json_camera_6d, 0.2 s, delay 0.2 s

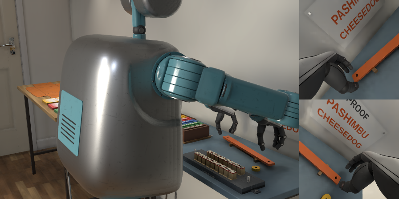R 431 167 1370, 5 97 24, 94 -12 31, 40, tips 15 19 124, 24 74 126, 6 74 126. L 332 137 1660, 5 97 25, -94 13 -31, 40, tips 15 -19 124, 24 -74 125, 6 -74 125. Base. Camera 589, -3 -97 -24
{"right": {"position": [0.431, 0.167, 1.370], "rotation": [-0.335, -0.215, 0.917, 0.941, -0.124, 0.314], "gripper": 0.040, "thumb": [0.015, 0.019, 0.124], "index": [0.024, 0.074, 0.126], "middle": [0.006, 0.074, 0.126]}, "left": {"position": [0.332, 0.137, 1.660], "rotation": [0.330, 0.221, -0.918, -0.943, 0.130, -0.308], "gripper": 0.040, "thumb": [0.015, -0.019, 0.124], "index": [0.024, -0.074, 0.125], "middle": [0.006, -0.074, 0.125]}, "base": [0.000, 0.000, 0.000]}

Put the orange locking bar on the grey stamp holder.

{"right": {"position": [0.433, 0.203, 1.379], "rotation": [-0.335, -0.216, 0.917, 0.941, -0.126, 0.314], "gripper": 0.040, "thumb": [0.016, 0.019, 0.124], "index": [0.024, 0.074, 0.125], "middle": [0.006, 0.075, 0.125]}, "left": {"position": [0.332, 0.137, 1.660], "rotation": [0.330, 0.221, -0.918, -0.943, 0.130, -0.308], "gripper": 0.039, "thumb": [0.015, -0.019, 0.124], "index": [0.024, -0.073, 0.126], "middle": [0.006, -0.074, 0.125]}, "base": [0.000, 0.000, 0.000]}
